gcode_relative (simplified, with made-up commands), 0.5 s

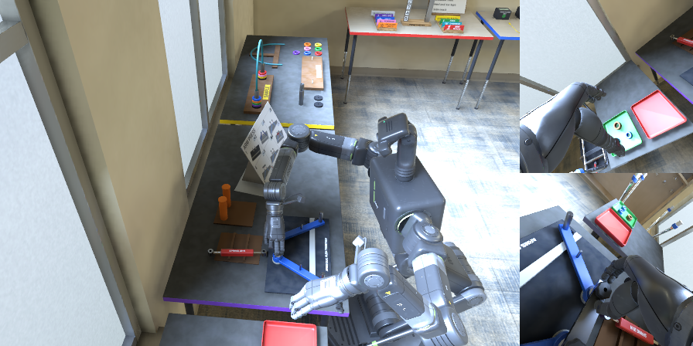R 482 11 90, 0 0 -100, 9 100 0, 43, tips 15 18 124, 24 75 125, 6 76 125, -10 40 66, -21 39 60. L 451 460 372, 0 0 -100, -98 21 0, 96, tips 15 12 123, 21 -106 124, 4 -106 125, -13 -107 122, -28 -104 102. Base. Camera 664 1043 1313, -8 -77 -63, -99 10 0

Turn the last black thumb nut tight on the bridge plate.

T1 G91 G1 X-0.4 Y-0.1 Z0.5 A-0.1 B0.0 C-0.5 S32.5
T1 M100 (thumb) 0.0 4.8 0.0
T1 M100 (index) 0.0 -4.4 -0.1
T1 M100 (middle) 0.0 -5.2 -0.1
